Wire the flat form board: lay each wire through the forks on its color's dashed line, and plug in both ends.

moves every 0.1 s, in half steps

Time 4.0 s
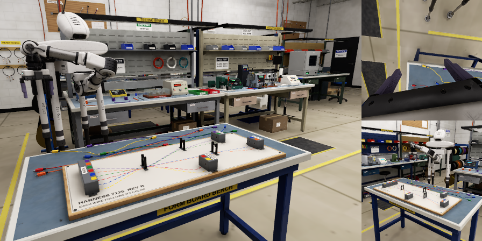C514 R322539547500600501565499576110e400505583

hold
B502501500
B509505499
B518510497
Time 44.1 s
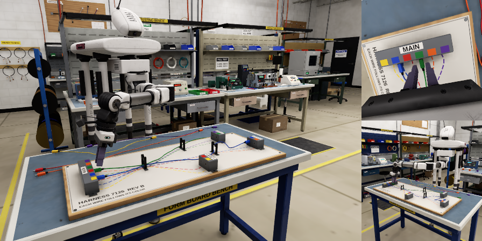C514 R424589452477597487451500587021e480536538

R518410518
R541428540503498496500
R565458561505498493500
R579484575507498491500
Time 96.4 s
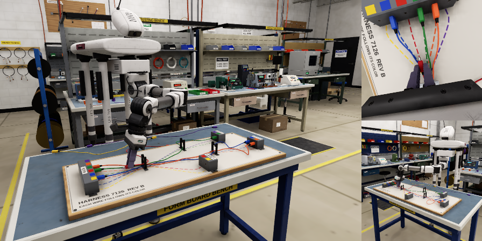C514 R449595458477597488451500587011e494542549

R423492443
R435498455
R448502469
R464502481
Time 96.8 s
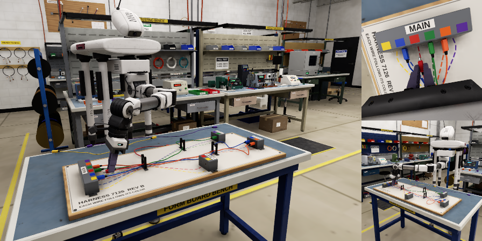C514 R435594448478597488451500587011e482541539

hold
R498500498
R500500500
hold
hold
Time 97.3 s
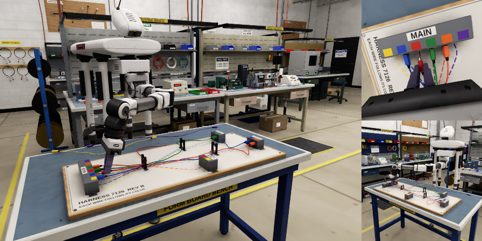C514 R433594447478597487451500587011e480541538

hold
R491500495
R479502491
R477502489
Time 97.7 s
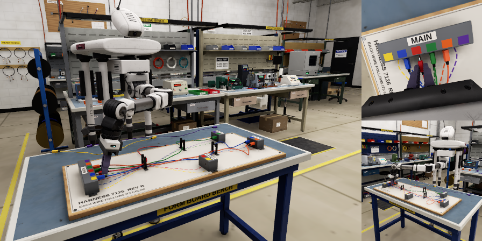C514 R430595446478597488451500587011e478541537

R485500490
R487498492
R483500492
R481500491
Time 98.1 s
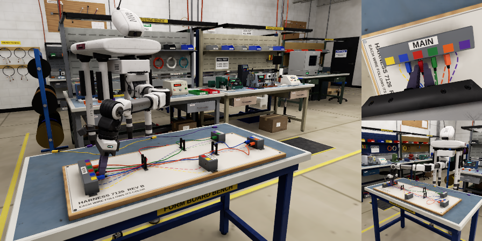C514 R428595445479597488451500587011e475541535

R479500489
hold
hold
R496500497
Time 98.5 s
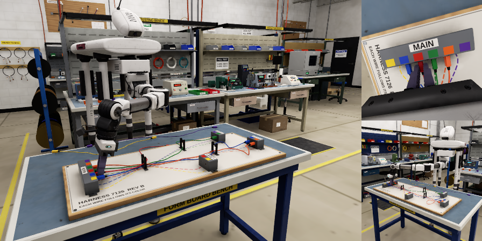C514 R428595444479597488451500587011e474540535

R502500502
R504500503
hold
hold
R500500500500500500510
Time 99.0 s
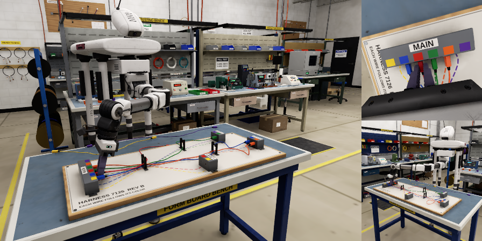C514 R428595444478597487451500587011e475541535

hold
hold
hold
hold
hold
